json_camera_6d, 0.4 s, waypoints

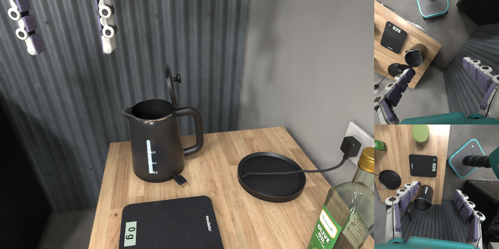R -156 -110 354, 3 85 53, -100 1 4, 88. L -265 -307 595, 3 84 54, -79 -31 53, 116. Camera 531, -3 -84 -54
{"right": {"position": [-0.156, -0.110, 0.354], "rotation": [-0.027, 0.534, -0.845, -0.999, 0.008, 0.037], "gripper": 0.088}, "left": {"position": [-0.265, -0.307, 0.595], "rotation": [-0.614, 0.441, -0.655, -0.789, -0.313, 0.528], "gripper": 0.116}}

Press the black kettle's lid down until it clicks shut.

{"right": {"position": [-0.101, -0.136, 0.444], "rotation": [0.545, 0.439, -0.714, -0.838, 0.319, -0.444], "gripper": 0.075}, "left": {"position": [-0.266, -0.307, 0.594], "rotation": [-0.614, 0.441, -0.655, -0.789, -0.312, 0.529], "gripper": 0.116}}
